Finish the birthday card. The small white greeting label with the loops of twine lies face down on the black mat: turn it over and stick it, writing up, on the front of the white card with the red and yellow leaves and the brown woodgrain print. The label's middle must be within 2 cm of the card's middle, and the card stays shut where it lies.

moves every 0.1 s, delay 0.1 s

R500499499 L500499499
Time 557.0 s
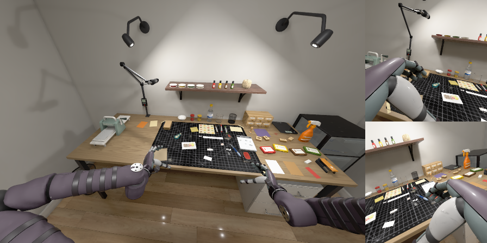C533 R593647348454561565573484567115t515476637i521609641m504609641r487610636l472611618e594542250 L476641371557557559545538419114t515524637i521391641m504391641r487390636l472389618e380586279

Lm500502500
Li498500500m500520499r500512501l500503502
Li496500500m500553482r501549491l498528508
Li495500500m502566459r502571464l501567494
Li496500500m503550444r504560438l505576460
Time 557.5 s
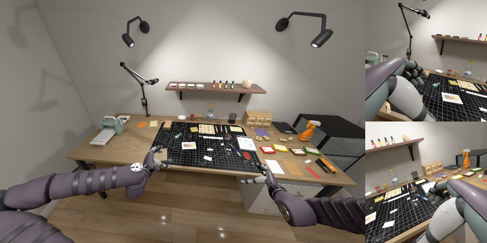C533 R593646348454561565573484567115t515476637i521609641m504609641r487610636l472611618e594542250 L476641371557558559545538419093t515525637i517391641m504443623r489439626l471422626e380586279

Lr503530450l507547439
Lr501506471l504513453
Lm500501494r500500490l502498482
Ll501499495
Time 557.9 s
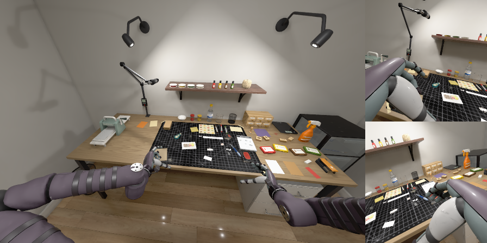C533 R593646348454561565573484567115t515476637i521609641m504609641r487610636l472611618e594542250 L476641371557558559545538419082t515525637i515391641m507465581r491468572l477469566e380586279

Rm500498500 Ll501499497
Ri498500500m500476498r500488501l500497502 Ll500499497
Ri496500500m501443479r501451491l498472508
Ri495500500m502433452r502429464l501433494
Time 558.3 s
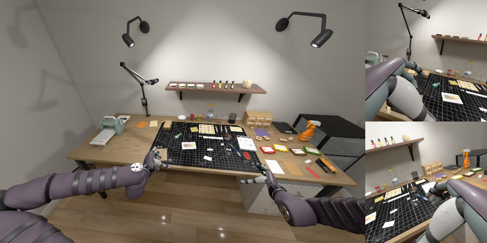C533 R593646348454561565573484567105t515476637i519609641m504582637r488592636l471603622e594542250 L476641371557558559545538419082t515525637i515391641m507465580r491468570l478468563e380586279

Ri496500500m502454446r504440438l505424460
Rm502482462r503470450l507453439
Rl504487453
Rm500499495r500499492l502502482
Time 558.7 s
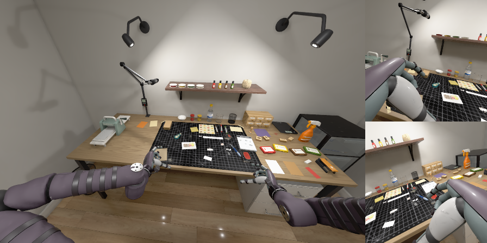C533 R593646348454561565573484567082t515475637i515609641m507535582r492531576l477530568e594542250 L476641371557558559545538419082t515525637i515391641m507465580r491468570l478468563e380586279

Rt500501500i500499500r500501494l501502494
R498502503499497499500t500511502i500488500
R495505509498493499500t500513502
R490509519497488498500t500515502i500488500
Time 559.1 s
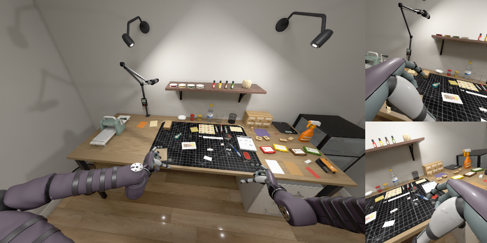C533 R592647349452562563571485569070t515483639i515600641m506535580r492532571l478532563e595542252 L476641371557557559545538419082t515525637i515391641m507465580r491468570l478468563e380586279

R487513528495484497500i500488500
R484515535494481496500i500488500
R483515540494479495500i500488494
R483515544494479495500t500504497i500488487
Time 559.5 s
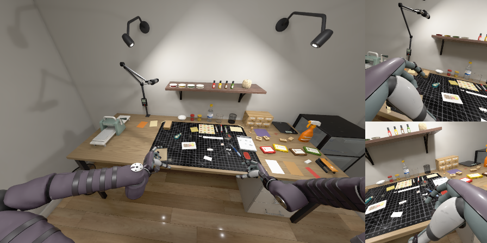C533 R586653360443567547553487584052t515493640i515585639m506535580r492532570l478532563e598547263 L476641371557558559545538419082t515525637i515391641m507465580r491468570l478468563e380586279

R482515547494479495500t500508496i500488483
R482515549494480495500t500512490i500496492
R482514551494480495500t500511486i500496495
R482515552494481494500t500510486
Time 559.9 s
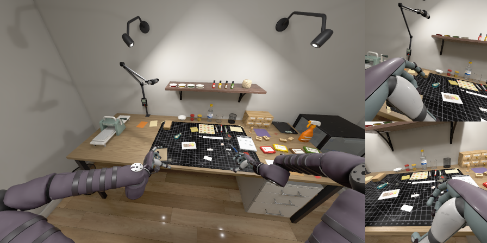C533 R579659376437573526529491595035t516505631i515575625m506535580r492532570l478532563e598554280 L476641371557558559545538419082t515525637i515391641m507465580r491468570l478468563e380586279

R481515553494481493500t500505491
R481515553494485490500t500503496
R481515553496490485500t499502499i500499499m500500499r500500499
R481515552498493480500t499501500
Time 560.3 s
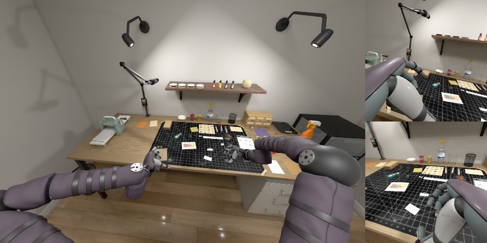C533 R573665394442581508509497600027t515511622i515572623m506535580r492532570l478532563e589563299 L476641370557558559545538419082t515525637i515391641m507465580r491468570l478468563e380586279

R481516551499495478500
R482518550499495478500
R483519550499496478500m500500501r500500501
R485521548499496478500
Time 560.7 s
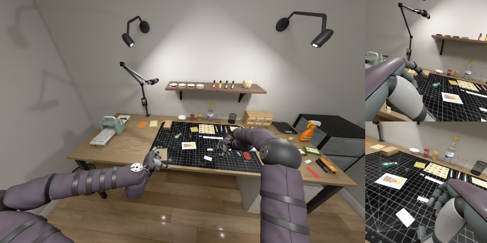C533 R568672412464593502501498600027t515512622i515571622m506535579r492532570l478532563e571572313 L476641370557558559545538419082t515525637i515391641m507465580r491468570l478468563e381586279

R486522546499496477500
R488524543499495477500
R489526540499495478500
R492527536500496482500
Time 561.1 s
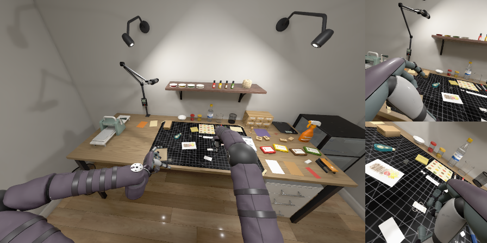C533 R564681428491600499494501600027t515512622i515571622m506535580r492532571l478532563e552589323 L476641370557558559545538419082t515525637i515391641m507465580r491468570l478468563e381586279

R495528530
R499525523
R502520515
R502512509
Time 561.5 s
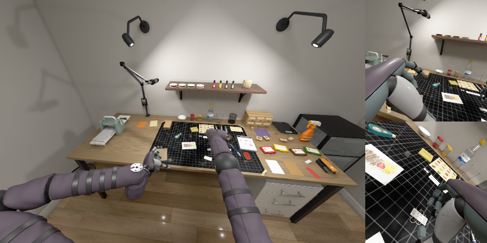C533 R563690438500600498492502600027t515512622i515571622m506535580r492532571l478532563e549607328 L476641370557558559545538419082t515525637i515391641m507465580r491468570l478468563e381586278

hold
R502501500
hold
hold
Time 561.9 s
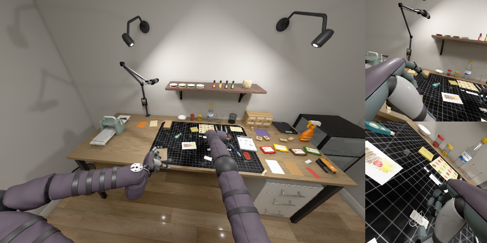C533 R563692439500600499492501600027t515512622i515571622m506535580r492532571l478532563e550610328 L476641370557557559545538419082t515525637i515391641m507465580r491468570l478468563e381586278

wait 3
R501499498
hold
R501498498
hold
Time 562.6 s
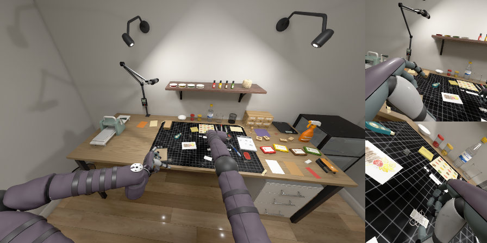C533 R563692439500600499492501600027t515512622i515571622m506535580r492532571l478532563e550609328 L476641370557557559545538419082t515525637i515391641m507465580r491468570l478468563e381586278

hold
hold
R501505499500499500500
R501511499
R501514499
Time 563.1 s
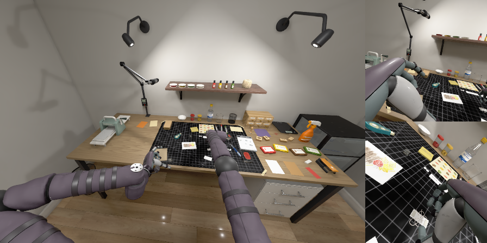C533 R563692439500600499492501600027t515512622i515571622m506535580r492532571l478532563e550611328 L476641370557557559545538419082t515525637i515391641m507465580r491468570l478468563e381586278

R501511499500499500500
R501506499
R501504499
hold
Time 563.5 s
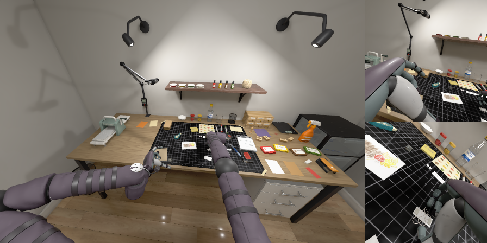C533 R564696439500600499491501600027t515512622i515571622m506535580r492532571l478532563e551613329 L476641370557557559545538419082t515525637i515391641m507465580r491468570l478468563e381586278

hold
hold
Rt501506500i500496501
hold
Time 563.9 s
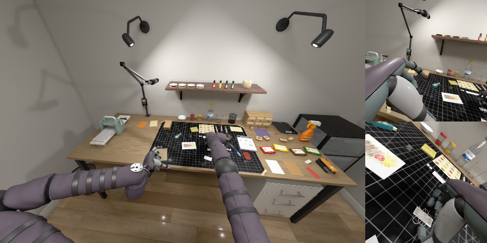C533 R564696439500600499491501600026t515512622i515571622m506535580r492532571l478532563e551614329 L476641370557557559545538419082t515525637i515391641m507465580r491468570l478468563e381586279

Ri500495500
Rt500503500i500495500
Ri500495500
R500501498i501495500
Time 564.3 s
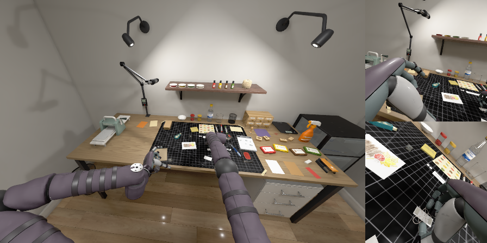C533 R564696439500600499491501600016t515518622i515564622m506535580r492532571l478532563e551614329 L476641370557557559545538419082t515525637i515391641m507465580r491468570l478468563e381586278

Rt500496500i501495501
Rt500499499i500499499m500500498r500500499l500500499
Rm500500496r500500497l500500497
Rt500503500i500499500r500500496
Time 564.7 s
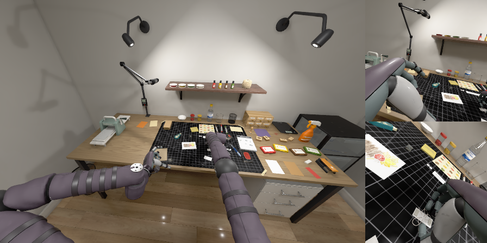C533 R563697439500600499491501600017t515516621i516562622m506535578r492532569l478532561e551614329 L476641370557557559545538419082t515525637i515391641m507465580r491468570l478468563e381586278

Ri500498500m500500496r500500496l500501497
hold
Rr500501498
hold
L503502503500501500500t500490502i500512500
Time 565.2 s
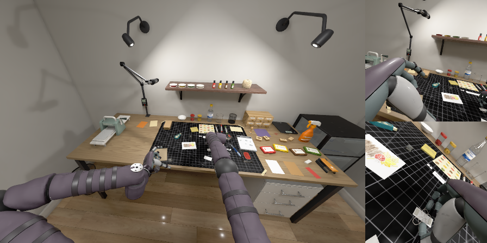C533 R563696439500600499491501600016t515518622i516562622m506535574r492533565l478533559e551614329 L476641370557557559545538419082t515525637i515391641m507465580r491468570l478468563e381586279

R501500499 L507507510499503499500t500489502
R501497499 L513512519497506498500t500486502i500512500
R501493499 L518517526496508497500t500489501i500512500
R501487496502499501500 L522520531496510497500i500512500
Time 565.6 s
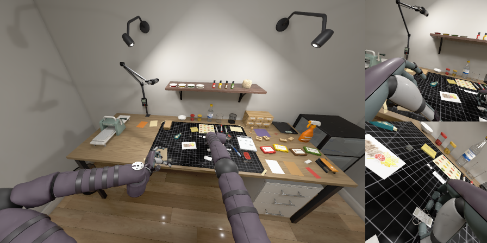C533 R563696439500600499491501600016t515518622i516563623m506535574r492533565l478533559e551613329 L479644375561558555542535416063t515513640i515404641m507465580r491468570l478468563e382590284

R500480492505496503500 L523522532495511496500i500512495e507524532
R499473486508493505500 L524521533495512496500t500496498i500512488
R497467481511489507500 L524521533495512496500t500493496i500511484
R494465477513487509500 L525521533495513496500t500490491i500504493
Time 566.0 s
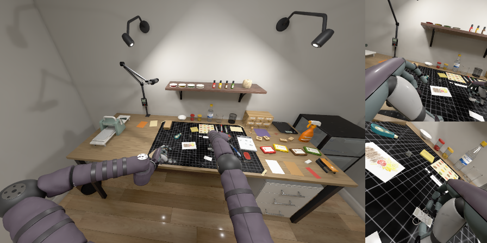C533 R563690436496600505486494599016t515518622i516563623m506535574r492533565l478533559e555597326 L488652386570557542532528409046t515505640i515422632m507465580r491468570l478468563e385597295

R491466476514486510500 L525521533494513496500t500489485i500503494
R488468476514486510500 L525520532494514496500t500491490i500501500
R486471477514486510500 L525519531493514496500t499499503i500504496m500500498r500500498l500500498
R484473478515486511500 L524517530493514495500t500502503i500500499m500499500r501500500l500501500
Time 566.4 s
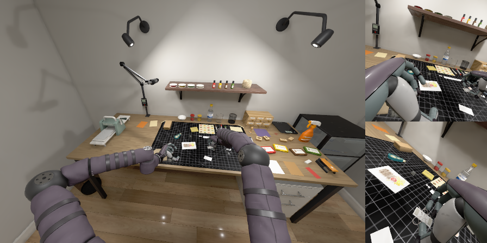C533 R559678429483596520471476593016t515518622i516562623m506535574r492533565l478533559e576582317 L497660397579556526517520404031t516491627i515426625m507465580r491468570l478468563e393600307

R483476478515486511500 L523515528494514495500t500501500i500499500m500499500l500500501
R482479479515486511500 L522514526494513495500t500497496i500500501m500500499r500500499l500500499
R481482480514486511500 L522514524494513496500m500500496r500500497l500499498
R481485481514486511500 L521512522494514496500r500500496l500500497
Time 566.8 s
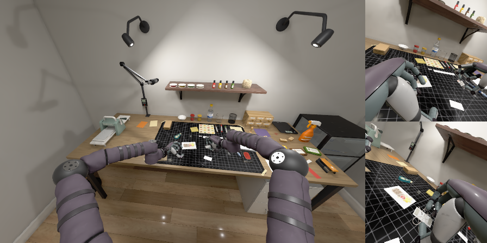C533 R551670422468589533460456580016t515518622i516563623m506535574r492533565l478533559e597584309 L505665406585552507501512401031t515492628i515427624m507465579r491468569l478468562e405599319

R480488483515486511500e535530490 L521510520494514496500m500500497r500499497l500499497
R480491484515486511500 L520509517494514495500m500500498r500499498
R480493486515486511500 L520508515494513495500
R481495488515486511500 L518507513494513495500m500500499r500500499
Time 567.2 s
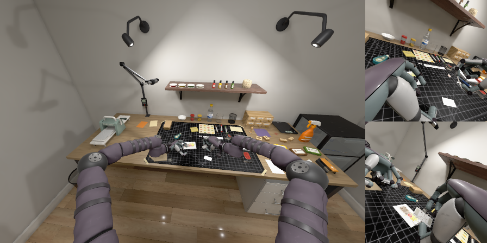C533 R543665417451577541455438564016t515518622i516563623m506535574r492533565l478533559e608594306 L513669412587547488484504401030t515491628i515427624m507465575r491467565l478467558e417603328

R482497490515486511500 L518504511494514496500
R483500492514486510500 L517503509494514496500t500500499
R484502494514486510500 L517502507494514496500
R487503497513488509500 L515501505494513495500i500501499
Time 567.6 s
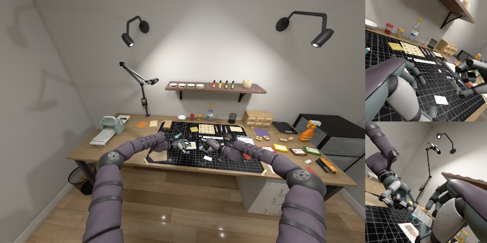C533 R535664414436563544454422543016t515518622i516563623m506535574r492533565l478533559e610607307 L519671415586541469467498406030t515491627i515427624m507465574r492467565l478467558e430610335

R490504498512490508500 L514499503494512496500
R493503499509492506500 L513497500495510496500t500500496i500498499m500500506r500501505l500501505
R495502499506494505500 L512496497496508497500t500500499i500499500m500500505l500501504
R497501500504496503500 L514493494498505498500t500499497i500498500m500500505l500501504
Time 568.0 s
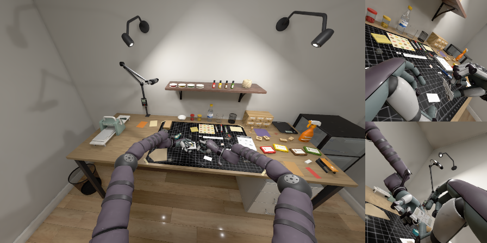C533 R531665413425550543457414527016t515518622i516562623m506535574r492533565l478533559e608616310 L524670416582534455454494412030t515491625i515427623m507465577r492468567l478468561e441618338

L517490491l500500501
L518488490
L516489490t500500499
L511492493
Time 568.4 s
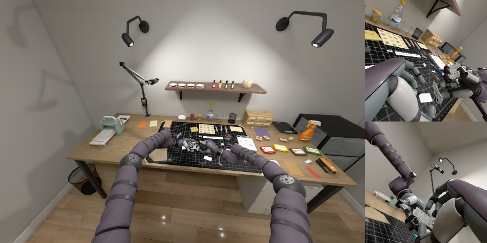C533 R531665413423548542458412523016t515518622i516562623m506535574r492533565l478533559e607618311 L530667413581532452451493413029t515490623i515426623m507465580r492468570l478468563e442615338

hold
hold
hold
hold
